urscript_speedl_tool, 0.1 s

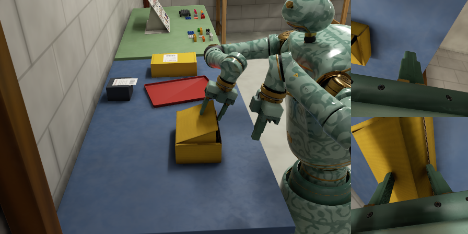R 102 653 1155, -38 92 1, 92 38 -2, 61. L 205 556 850, -26 97 -1, 2 0 -100, 0. Base. Camera 768, -2 50 87, 100 5 0

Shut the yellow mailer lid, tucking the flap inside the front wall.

speedl(in_tool([0.001, -0.009, -0.011, 0.11, -0.02, 0.01]), a=5) # right
rq_move(115) # right
speedl(in_tool([-0.001, -0.003, -0.002, 0.00, 0.00, 0.00]), a=5) # left
rq_move(255) # left
set_base([0.000, 0.000, 0.00])
